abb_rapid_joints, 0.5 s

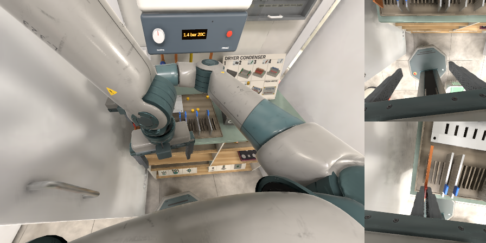R joints 83 -1 -87 87 -98 92 -84, 544 139 127, 0 0 -100, -13 -99 0, 6. L joints 147 -5 -122 142 -60 29 -68, 281 -1 233, 0 0 -100, 0 -100 0, 128. Torso joints 756. Camera 129 -16 633, 59 -14 -80, -22 -97 0
T_ROB_R: MoveAbsJ [82.6,-1.3,-87.4,87.1,-97.9,92.2,-84.4], vmax, fine, tool0;
T_ROB_R: g_MoveTo 6.0;
T_ROB_L: MoveAbsJ [147.2,-5.1,-121.8,142.0,-60.4,29.1,-68.4], vmax, fine, tool0;
T_ROB_L: g_MoveTo 128.0;
Set_torso [756.4];

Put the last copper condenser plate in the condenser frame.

T_ROB_R: MoveAbsJ [87.3,12.7,-82.2,100.5,-90.6,97.3,-83.6], vmax, fine, tool0;
T_ROB_R: g_MoveTo 0.0;
